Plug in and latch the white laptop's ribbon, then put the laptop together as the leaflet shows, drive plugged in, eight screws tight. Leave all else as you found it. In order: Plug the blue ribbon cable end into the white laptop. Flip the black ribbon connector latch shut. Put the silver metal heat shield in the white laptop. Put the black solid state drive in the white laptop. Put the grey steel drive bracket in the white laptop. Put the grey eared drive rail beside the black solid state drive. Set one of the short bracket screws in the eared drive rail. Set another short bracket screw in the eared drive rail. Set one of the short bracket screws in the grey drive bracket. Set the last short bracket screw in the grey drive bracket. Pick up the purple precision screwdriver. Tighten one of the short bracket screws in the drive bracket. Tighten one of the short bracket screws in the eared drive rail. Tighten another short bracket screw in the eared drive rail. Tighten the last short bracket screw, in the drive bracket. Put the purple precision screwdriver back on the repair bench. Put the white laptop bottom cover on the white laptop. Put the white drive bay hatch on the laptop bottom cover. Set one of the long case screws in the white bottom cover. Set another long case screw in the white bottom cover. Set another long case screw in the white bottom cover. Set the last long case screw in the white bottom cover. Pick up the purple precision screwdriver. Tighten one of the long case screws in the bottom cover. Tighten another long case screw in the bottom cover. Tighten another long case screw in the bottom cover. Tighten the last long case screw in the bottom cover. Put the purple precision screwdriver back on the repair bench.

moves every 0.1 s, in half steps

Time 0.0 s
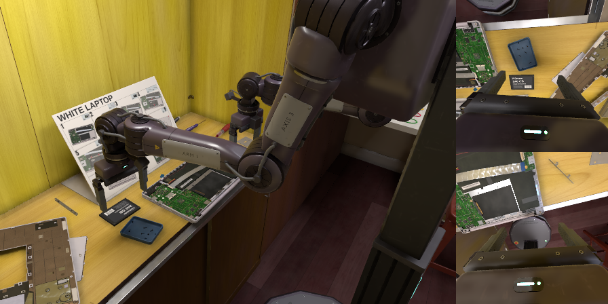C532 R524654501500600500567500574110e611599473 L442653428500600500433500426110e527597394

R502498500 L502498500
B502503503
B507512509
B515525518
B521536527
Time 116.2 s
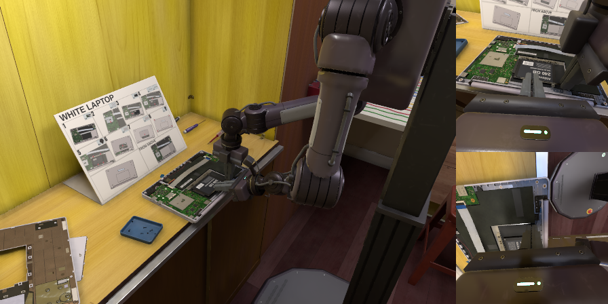C532 R512681494500600499584500446001e600605499 L502678478419541541545500589004e553605391

L498494498
hold
hold
hold
hold
hold
L502498502
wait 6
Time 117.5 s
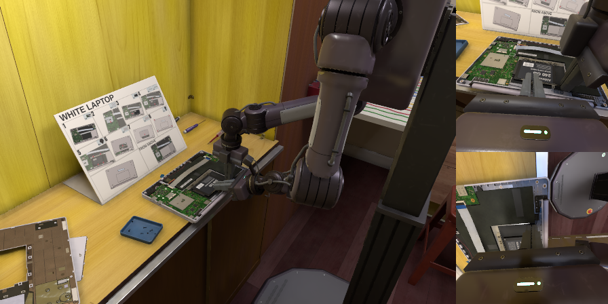C532 R512681494500600499584500446001e600605499 L501677478419541541545500589004e552605390

L504502501
L504504501
L502504502
hold
L500502500
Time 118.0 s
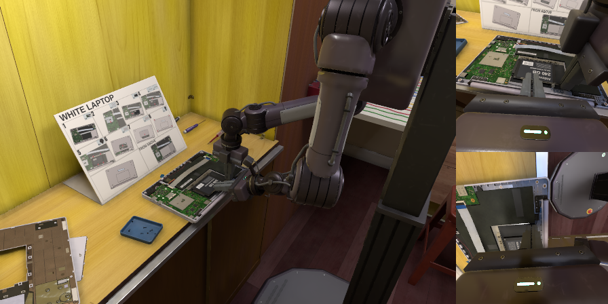C532 R512681494500600499584500446001e600605499 L502678478419541541545500589004e553605391

hold
hold
L502502502
hold
hold
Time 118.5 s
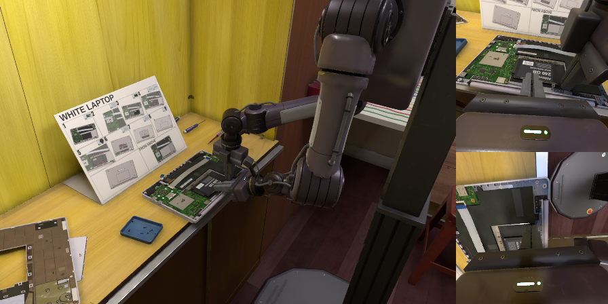C532 R512681494500600500584500446001e600605499 L502679478419541541545500589004e553605392

hold
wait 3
L502500500
hold
hold
L504498499
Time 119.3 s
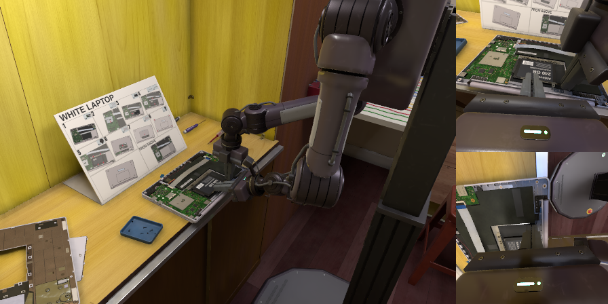C532 R512681494500600499584500446001e600605499 L502679478419541541545500589004e553605391

L504496499
hold
hold
hold
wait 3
L498496500
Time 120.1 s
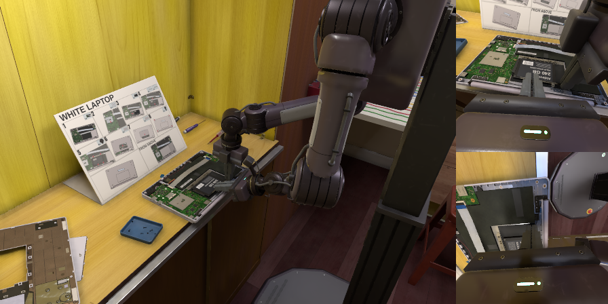C532 R512681494500600499584500446001e600605499 L502678478419541541545500589004e553605391

L498492498
hold
hold
hold
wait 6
L502502500
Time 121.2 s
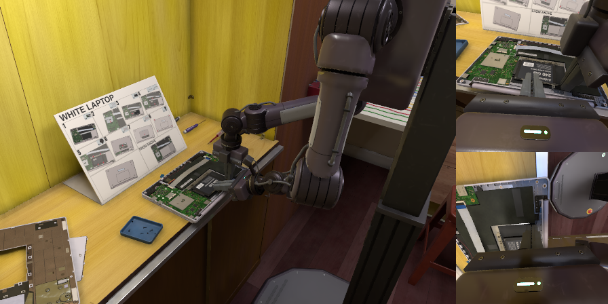C532 R512681494500600499584500446001e600605499 L501678478419541541545500589004e552605390

L504504499
L504504501
L502502502
L500502500
L500502500
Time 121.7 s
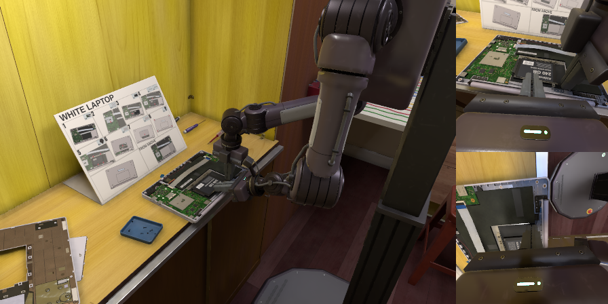C532 R512681494500600499584500446001e600605499 L502679478419541541545500589004e553605391

hold
hold
L500502500
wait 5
L502502500
hold
L504502499
hold
L504498499
L504496499
L502496500
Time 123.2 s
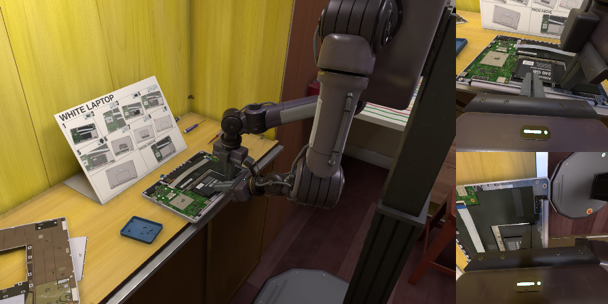C532 R512681494500600499584500446001e600605499 L502678478419541541545500589004e553605391

hold
hold
L500496500
L500494498
hold
L500498500
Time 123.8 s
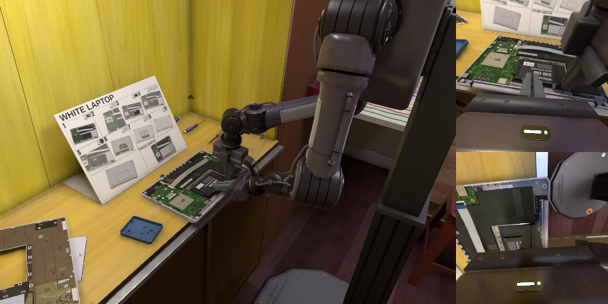C532 R512681494500600499584500446001e600605499 L501678477419541541545500589004e553605390

hold
hold
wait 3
L504500501
L506502501
L506504501
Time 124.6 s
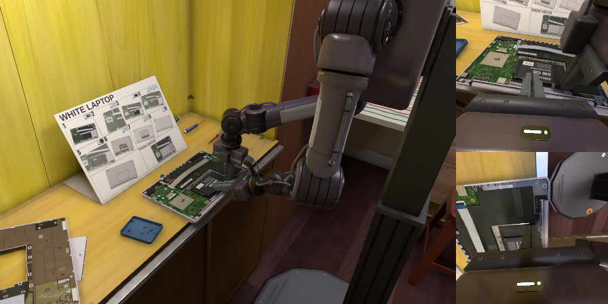C532 R512681494500600499584500446001e600605499 L502678478419541541545500589004e553605391

hold
L500502502
hold
L500500500
hold
L500502500
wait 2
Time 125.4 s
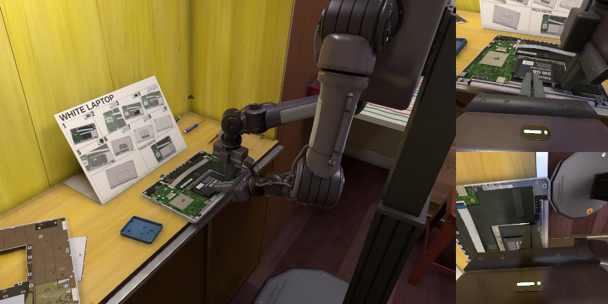C532 R512681494500600500584500446000e600605499 L502679478419541541545500589004e553605391

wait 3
L502500500
L504500499
hold
hold
L504498499
L502496500
hold
L500496500
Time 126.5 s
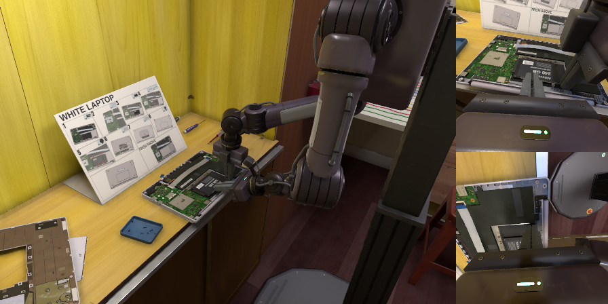C532 R512681494500600499584500446001e600605499 L502679478419541541545500589004e553605391

hold
hold
L502496500
L500494498
hold
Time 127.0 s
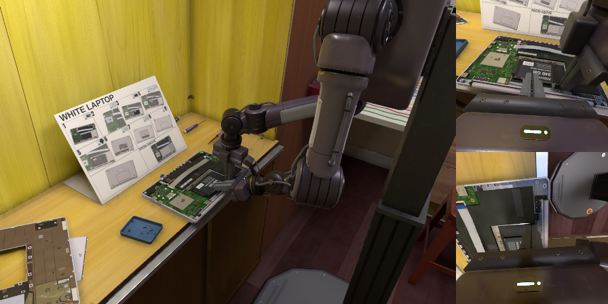C532 R512681494500600499584500446001e600605499 L502678478419541541545500589004e553605390

hold
hold
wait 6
L502502502
L505504503
L502502502
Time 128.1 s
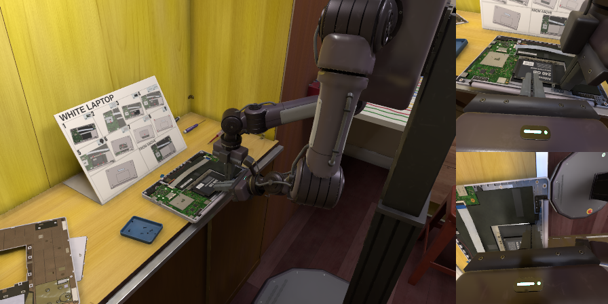C532 R512681494500600499584500446001e600605499 L502678478419541541545500589004e553605391

L500502500
hold
L500502502
hold
hold
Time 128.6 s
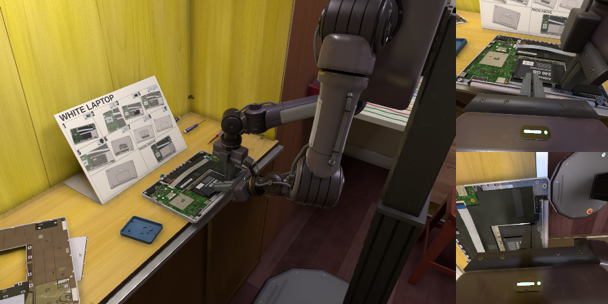C532 R512681494500600500584500446001e600605499 L501679478419541541545500589004e553605391

L502502500
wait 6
L504502499
hold
L504500499
L504498499
L504496499
hold
hold
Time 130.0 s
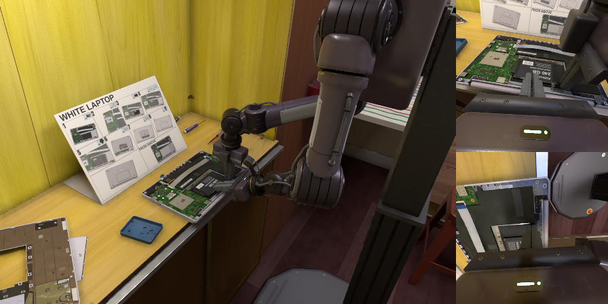C532 R512681494500600499584500446001e600605499 L502678478419541541545500589004e553605391

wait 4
L500498500
L500500500
hold
L502502500
hold
hold
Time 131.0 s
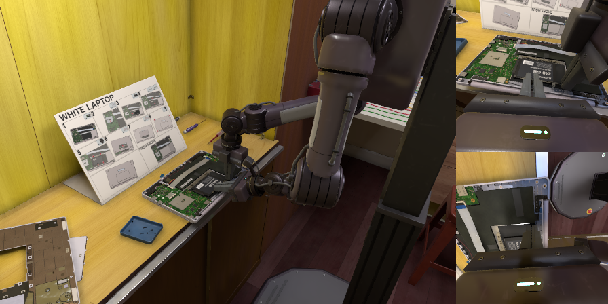C532 R512681494500600500584500446000e600605499 L502679478419541541545500589004e553605391

hold
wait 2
L502500500503500505500
L502500500506500511500
L502500500507500513500
L502500500505500513500
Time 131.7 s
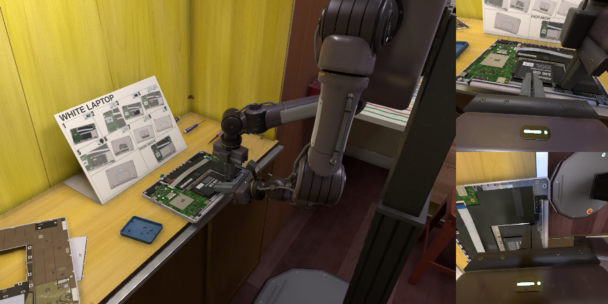C532 R512681494500600500584500446000e600605499 L502679478416532543545500589004e555606394

L502500500504500511500
L502500500504500511500
hold
hold
hold
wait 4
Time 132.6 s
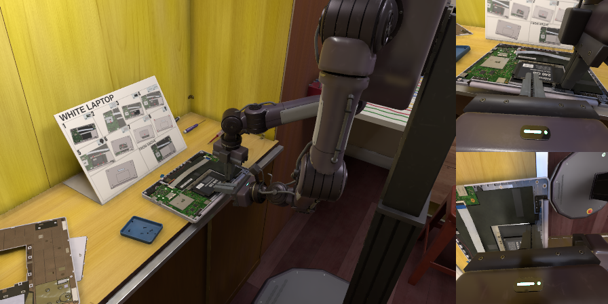C532 R512681494500600499584500446001e600605499 L502679478414526544545500589004e557607398

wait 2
L502500500500500500505
hold
L505494497
L511484494
L513478493
L511478494
L509484496
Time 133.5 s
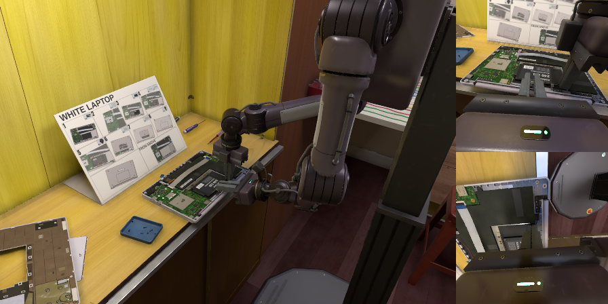C532 R512681494500600499584500446001e600605499 L504676476414526544545500589007e557606394

hold
L502498500
hold
hold
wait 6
R503488503
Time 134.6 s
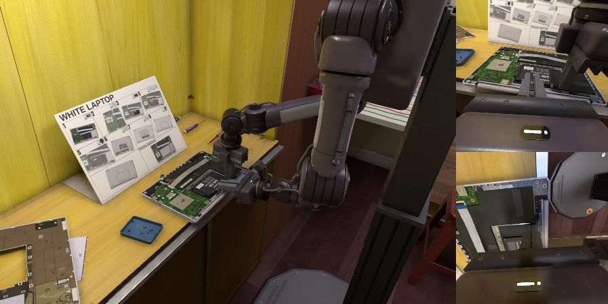C532 R512681494500600499584500446001e600605499 L504674476414526544545500589007e556606393

R508478510 L502498500
R523482532 L498494502499500496500
R536490552 L495494503496500493500
R540494561 L495498503490502484500
R539496559 L498502502487502476500
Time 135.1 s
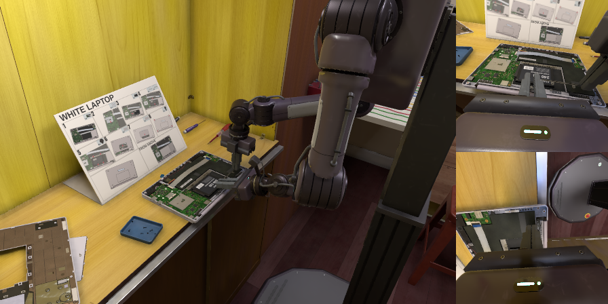C532 R519678505499600499584500446001e608606502 L503674477417536543546500589007e554605390

R532498544 L502506502484502471500
R520498528 L504508499483502469500
R509498512 L503506497483502469500
L504506499483502469500
L504506499483502469500
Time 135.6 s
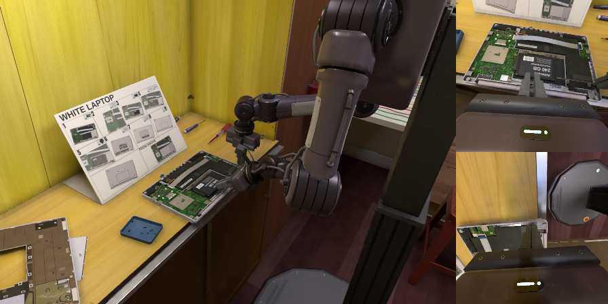C532 R523677511500600499584500446001e612607503 L504676477433565536547501588007e548602382

L504506499483502469500
L504504499485502468500
L504502499486502470500
L506502499487502476500
L504502499490502482500
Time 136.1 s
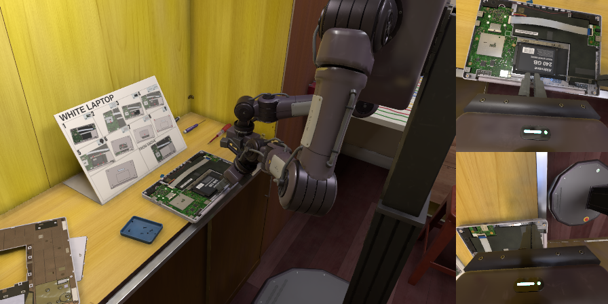C532 R523677511500600500584500446001e612607503 L504677476453584526549500587007e545600380

L500506502495502487500
L498508502
L500506500500500498500
hold
hold
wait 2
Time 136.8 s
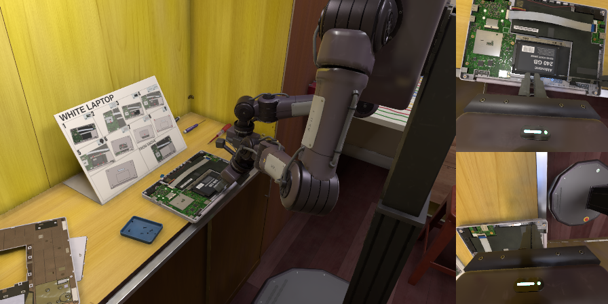C532 R523677511500600500584500446001e612607503 L504679476457587525550499587007e546601381

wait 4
L500504502
L500508502
L500508500
L502508500
L502506500
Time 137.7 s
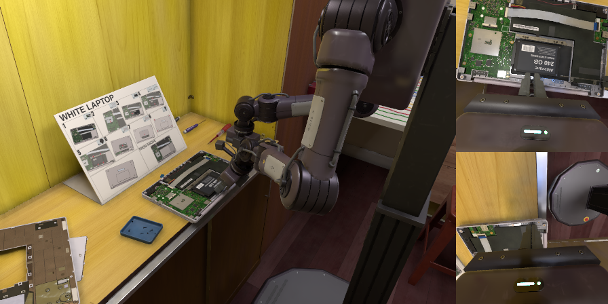C532 R523677511500600500584500446001e612607503 L504681477457587525550500587007e546601381

L502504500
hold
hold
hold
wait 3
L502500500500500500497
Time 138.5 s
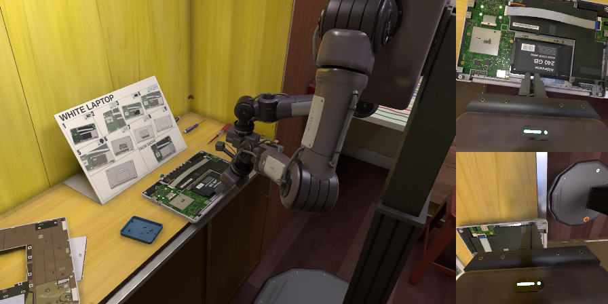C532 R523677511500600500584500446001e612607503 L504682477457587525550499587007e546601382

hold
hold
hold
L502498500500500500508
L502498500500500500508
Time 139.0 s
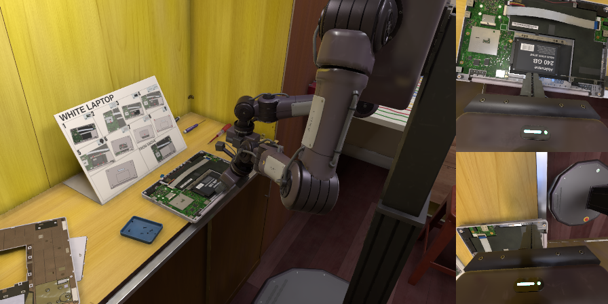C532 R523677511500600500584500446000e612607503 L504682477457587525550499587003e546601382

L500500500498500500497
hold
hold
L502498500
L502498500500500500508
hold
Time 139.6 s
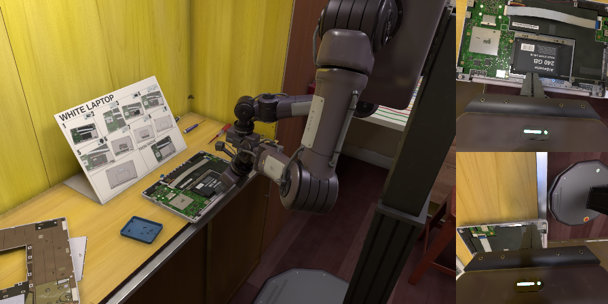C532 R523678511500600500584500446000e612607503 L504682477457587525550500587003e546601382

hold
hold
hold
hold
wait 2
L500494500
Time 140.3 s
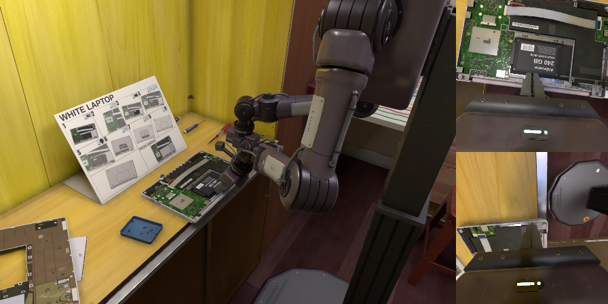C532 R523677511500600500584500446000e612607503 L504681477457587525550500587003e546601382

L500490500
L500488500
L500486500
L500480500
L500474502
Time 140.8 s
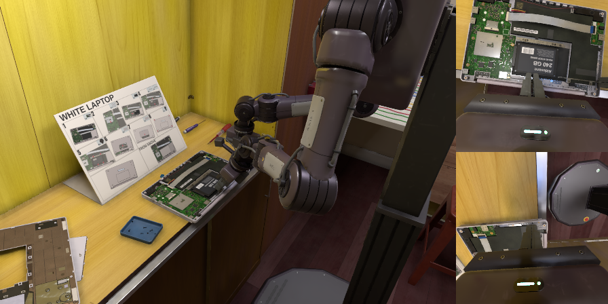C532 R523677511500600500584500446000e612607503 L503677477457587525550500587003e545601381

L498476502
L498480502
hold
L502496500
hold
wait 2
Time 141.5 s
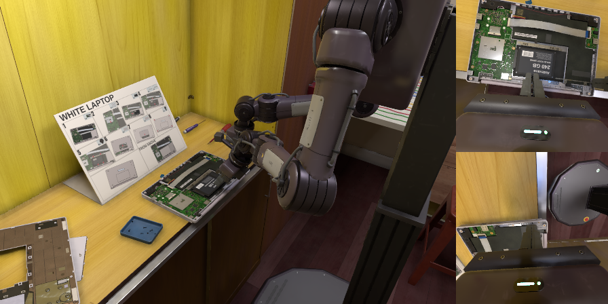C532 R523677511500600500584500446000e612607503 L503674477457587525550500587003e545600380

hold
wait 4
L496490491
L487482478500502500500
L474488454500510500500e514484458
L460498435500520498500e517476445
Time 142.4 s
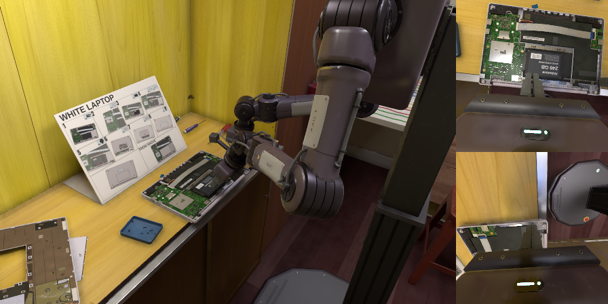C532 R523678511500600499584500446000e612607503 L498672470459587527554500584003e546598375

L447504423498528498500e507470445
R502498500 L436506422497534497500e490468453
L427506428497538497500e468470466
R500500498 L421506437497542497500e449472480
R493500485 L415504449500544498500e438476497
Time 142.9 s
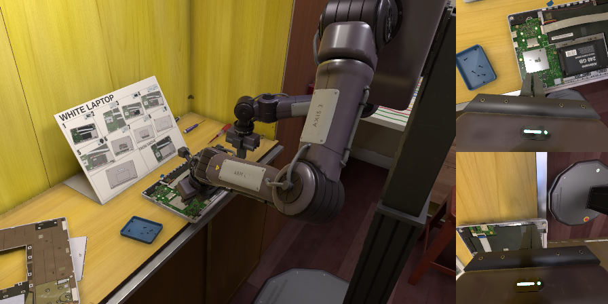C532 R522678510500600500584500446000e612607503 L478674451472588537580500560003e540590363

R481500469 L411504456502544498500
R469500451 L409502458502542500500
R463502440 L411502458502540502500
R466502444 L414504459502534502500
R474504454 L420510462502528502500
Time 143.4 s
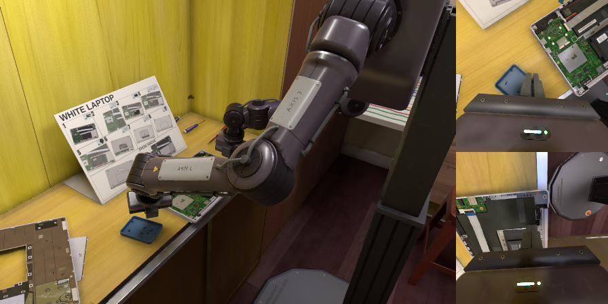C532 R513678496500600500584500446000e603606500 L453676439487587547596499528003e522584369

R486508472 L443520473502520502500
R496512489500500500500e484496503 L468528482502512502500
R501512496 L488528492
R504508501 L499522496
L504512499e490498512
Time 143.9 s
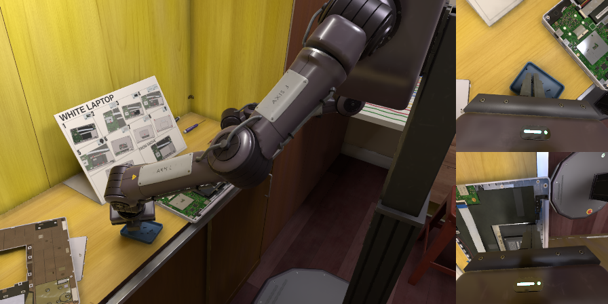C532 R512681494500600500584500446000e600605500 L446682436490586549598499520003e513584379

R504502499
R502502500
hold
L502498502498500500510
L502498502498500500506
hold
